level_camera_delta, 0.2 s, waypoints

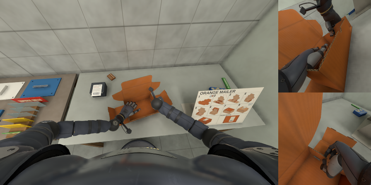R 120 733 368, -37 90 24, 85 22 48, 0, tips 18 36 106, 19 52 108, 7 45 62, -10 43 56, -22 42 51. L -55 755 300, 19 89 42, -54 45 -71, 0, tips 64 -96 80, 23 -81 105, 5 -84 111, -13 -78 106, -32 -69 91. Base. Head 0 58. Camera 766, 0 85 53, 100 0 0

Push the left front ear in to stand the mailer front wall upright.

R500502501500501500501t502510495i501492496m500500500r500500500l500500500 L496512512500499497500t500500499i500500500m500500500r500500500l500500500 B500500500 E499500
